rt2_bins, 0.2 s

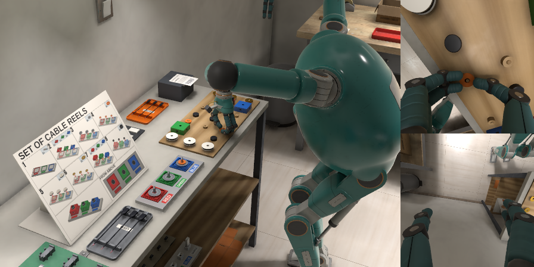R 334 -508 275, 0 0 -100, 0 100 0, 126, tips 0 -75 146, 12 74 147, -12 74 147. L 400 133 15, 0 0 -100, 75 -66 0, 16, tips 0 18 129, 12 -15 130, -12 -15 130. Base. Camera 58 1808 1058, 21 -82 -53, -97 -25 0

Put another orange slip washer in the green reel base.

0 128 128 128 128 128 128 0 128 128 128 128 128 128 128 128 128 129 130 138 128 128 128 253 128 128 128 128 128 128 128 128 128 128 128 128
